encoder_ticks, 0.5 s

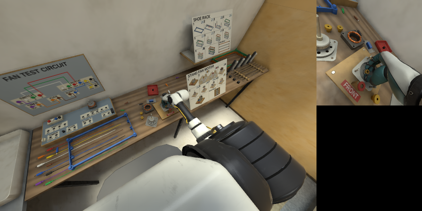R joints 3 23 92 35 -60 -19, 455 -334 842, -1 0 -100, 95 30 -1, 14, tips 15 31 124, 24 60 125, 6 59 125, -10 42 56, -22 42 51. Torso joints 459. Base. Head -29 55. Camera 53 -37 1553, 50 -28 -82, -49 -87 0
2081,2312,3100,2444,1363,1829,14,15,31,124,24,60,125,6,59,125,-10,42,56,-22,42,51,459,0,0,2048,1717,2672

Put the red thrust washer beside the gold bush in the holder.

2079,2324,3132,2445,1338,1850,15,15,32,124,24,62,125,6,62,125,-10,41,60,-21,40,56,459,0,0,2048,1717,2672
